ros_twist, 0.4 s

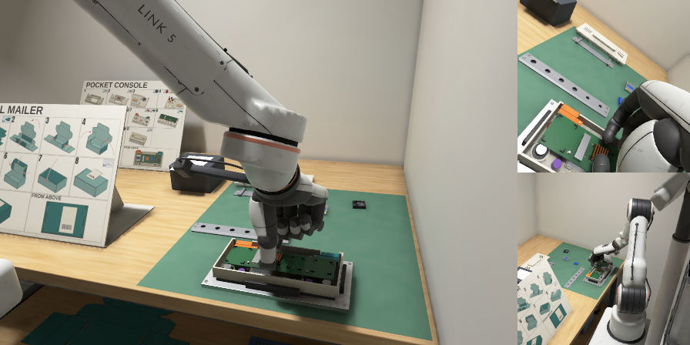R 343 -476 840, 3 2 -100, 100 -9 3, 8, tips 24 46 155, 25 88 157, 9 63 101, -14 58 92, -30 55 83. Base. Camera -175 -573 1199, 91 21 -36, 21 -98 -4

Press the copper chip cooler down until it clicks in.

twist: {linear: {x: 0.042, y: -0.007, z: -0.010}, angular: {x: -0.07, y: -0.03, z: 0.00}}
gripper: {position: 0.008}
thumb: {thumb_x: 0.000, thumb_y: 0.000, thumb_z: 0.000}
index: {index_x: 0.000, index_y: 0.000, index_z: 0.000}
middle: {middle_x: 0.000, middle_y: -0.001, middle_z: 0.009}
ring: {ring_x: 0.000, ring_y: 0.000, ring_z: 0.004}
little: {little_x: 0.000, little_y: 0.000, little_z: 0.002}
cmd_vel: {linear: {x: 0.000, y: 0.000}, angular: {z: 0.000}}
